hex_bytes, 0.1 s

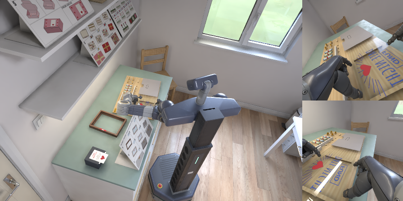R 171 1391 1303, -54 84 10, 16 -1 99, 57, tips 13 0 125, 14 99 126, 6 44 72, -10 41 64, -22 40 57. L -12 1390 1331, 21 98 -3, -15 0 -99, 58, tips 14 3 125, 15 -96 125, 6 -44 74, -10 -40 66, -21 -39 59. Base. Camera 1422, 7 70 71, 100 -9 0

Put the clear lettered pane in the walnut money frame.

8258007BC80080080067080080080080080080080080080080080080080080080080D7FF7A9800800800661800800800800800800800800800800800800800800800800800800
